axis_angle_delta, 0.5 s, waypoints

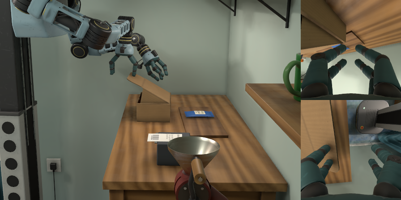R 362 109 194, -7 -1 -100, -100 -3 7, 84, tips 18 -50 131, 19 50 131, -19 49 132, -19 -50 131. L 530 242 156, 58 -32 -75, 49 87 1, 17, tips 19 17 131, 19 -17 131, -19 -17 131, -19 17 131. Base. Camera 654 -1688 524, -9 97 -25, 100 9 0

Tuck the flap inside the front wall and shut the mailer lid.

right position: -1.5 -0.1 -2.5; rotation: 0.01 1.00 -0.10 0.2; gripper: 8.5; thumb: 0.0 0.1 0.0; index: 0.0 0.0 0.0; middle: 0.0 0.0 0.0; ring: 0.0 0.0 0.0
left position: 10.5 -5.0 -3.0; rotation: 0.10 0.88 -0.47 11.6; gripper: 1.8; thumb: 0.0 0.0 0.0; index: 0.0 0.0 0.0; middle: 0.0 0.0 0.0; ring: 0.0 0.1 0.1
base: 0.0 0.0 0.0
